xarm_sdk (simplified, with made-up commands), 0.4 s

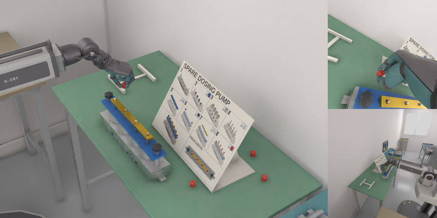R 658 -27 171, 5 2 -100, 97 -23 5, 9, tips 14 35 121, 23 60 122, 5 58 122, -8 28 64, -17 31 56. Base. Camera 87 -1389 1220, 38 68 -63, 87 -49 -1
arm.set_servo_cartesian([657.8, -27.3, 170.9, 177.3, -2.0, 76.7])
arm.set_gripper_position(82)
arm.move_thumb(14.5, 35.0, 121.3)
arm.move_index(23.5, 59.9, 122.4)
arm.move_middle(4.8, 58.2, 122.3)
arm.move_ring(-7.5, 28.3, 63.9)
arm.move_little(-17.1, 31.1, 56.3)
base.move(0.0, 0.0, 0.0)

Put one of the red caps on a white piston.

arm.set_servo_cartesian([654.9, -127.6, 177.5, 176.5, -2.0, 80.0])
arm.set_gripper_position(0)
arm.move_thumb(16.4, 56.2, 111.8)
arm.move_index(21.4, 48.5, 118.9)
arm.move_middle(5.0, 48.1, 117.4)
arm.move_ring(-7.8, 28.4, 63.5)
arm.move_little(-15.9, 31.4, 56.6)
base.move(-0.2, -0.1, 0.0)
